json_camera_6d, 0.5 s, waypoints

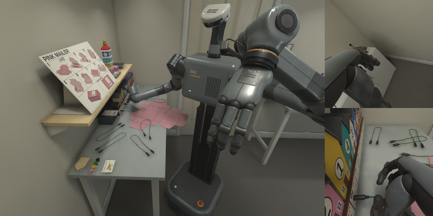R -302 -58 1445, -52 65 55, 41 -37 83, 11, tips 17 27 108, 26 65 109, 6 44 75, -13 40 67. L 146 43 358, 0 86 51, 61 -40 68, 96, tips 17 13 122, 29 -106 123, 6 -107 125, -18 -107 121. Base. Camera 743, 0 -86 -51
{"right": {"position": [-0.302, -0.058, 1.445], "rotation": [-0.745, -0.663, 0.075, 0.414, -0.370, 0.832], "gripper": 0.011, "thumb": [0.017, 0.027, 0.108], "index": [0.026, 0.065, 0.109], "middle": [0.006, 0.044, 0.075], "ring": [-0.013, 0.040, 0.067]}, "left": {"position": [0.146, 0.043, 0.358], "rotation": [-0.790, -0.311, 0.529, 0.613, -0.403, 0.679], "gripper": 0.096, "thumb": [0.017, 0.013, 0.122], "index": [0.029, -0.106, 0.123], "middle": [0.006, -0.107, 0.125], "ring": [-0.018, -0.107, 0.121]}, "base": [0.000, 0.000, 0.000]}

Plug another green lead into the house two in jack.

{"right": {"position": [-0.264, -0.006, 1.359], "rotation": [-0.855, -0.394, -0.339, -0.163, -0.416, 0.895], "gripper": 0.011, "thumb": [0.017, 0.028, 0.108], "index": [0.025, 0.065, 0.109], "middle": [0.006, 0.044, 0.075], "ring": [-0.013, 0.040, 0.067]}, "left": {"position": [0.145, 0.043, 0.358], "rotation": [-0.790, -0.311, 0.529, 0.614, -0.403, 0.679], "gripper": 0.096, "thumb": [0.017, 0.013, 0.122], "index": [0.029, -0.106, 0.123], "middle": [0.006, -0.107, 0.125], "ring": [-0.018, -0.107, 0.121]}, "base": [0.000, 0.000, 0.000]}
